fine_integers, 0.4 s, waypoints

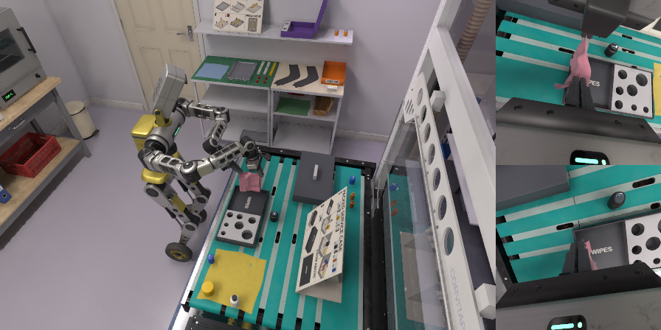R 614 -155 179, 31 -1 -95, -3 -100 0, 3. L 500 -151 178, 67 -2 -74, -3 -100 0, 2. Base. Camera 826 -1231 1370, -18 68 -71, 98 21 -4
61357,-15525,17884,30989,-515,4939,265,50032,-15123,17775,29207,-501,11344,168,0,0,0

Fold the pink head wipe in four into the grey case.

61358,-15524,17886,30989,-514,4940,574,50020,-15124,17776,29207,-503,11343,269,9,3,3
